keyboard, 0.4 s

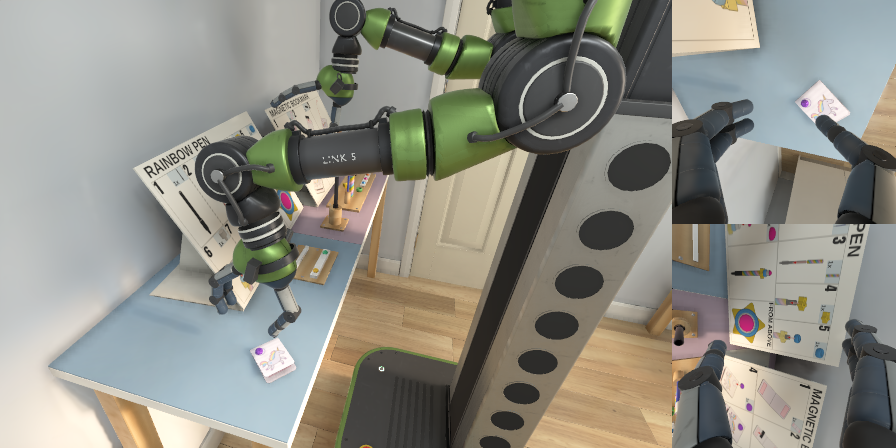R -70 198 790, -66 74 -11, -75 -67 -3, 126, tips 0 -75 145, 12 74 147, -12 74 147. L -117 391 380, -28 96 2, 90 27 -34, 67, tips 0 44 143, 12 -40 143, -12 -40 143. Base. Camera 463, 2 50 86, 100 -4 0

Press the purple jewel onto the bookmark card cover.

R> d1 L> a5 r19 w1 i1 j11 z59 thumb 0 19 1 index 0 -22 2 middle 0 -22 2
